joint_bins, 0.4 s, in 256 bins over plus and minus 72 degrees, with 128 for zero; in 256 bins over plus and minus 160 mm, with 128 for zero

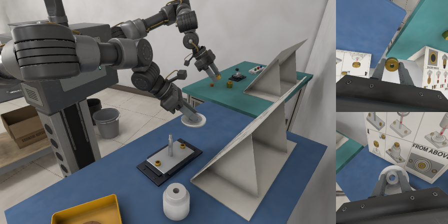R joints 105 6 -103 104 -55 -31 -28, 589 67 155, 62 39 -68, 53 -85 0, 33. L joints 126 57 -122 126 -74 -23 151, 537 420 167, 58 19 -79, -1 97 23, 35. Torso joints 691. Base. Camera 842 -475 510, -48 72 -50, 84 54 -3

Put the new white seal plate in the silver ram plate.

133 140 124 152 118 120 150 0 128 128 128 128 128 128 128 0 128 128 128 128
